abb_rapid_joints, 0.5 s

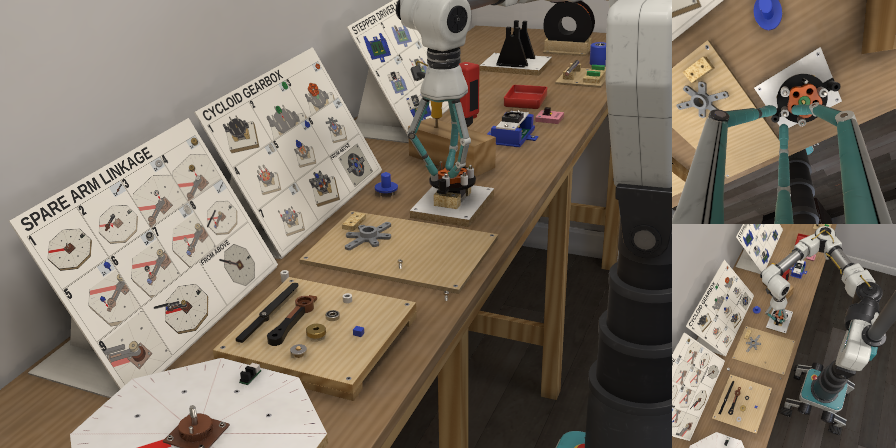R joints 86 52 -88 118 -95 89 34, 412 -151 86, 0 0 -100, -85 -53 0, 27, tips 0 -20 200, 17 10 200, -17 10 200. Torso joints 338. Camera -207 1316 770, 46 -77 -44, -88 -48 -6
MoveAbsJ [86.1,51.9,-88.2,117.8,-95.4,89.1,33.9], vmax, fine, tool0;
g_MoveTo 27.4;
Set_thumb [0.0,-20.0,199.6];
Set_index [17.4,10.3,199.5];
Set_middle [-17.5,9.8,199.9];
Set_torso [338.2];

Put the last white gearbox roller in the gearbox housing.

MoveAbsJ [88.3,31.6,-86.6,102.9,-93.8,92.3,33.7], vmax, fine, tool0;
g_MoveTo 27.3;
Set_thumb [0.0,-19.9,199.6];
Set_index [17.3,10.2,199.5];
Set_middle [-17.4,9.6,199.8];
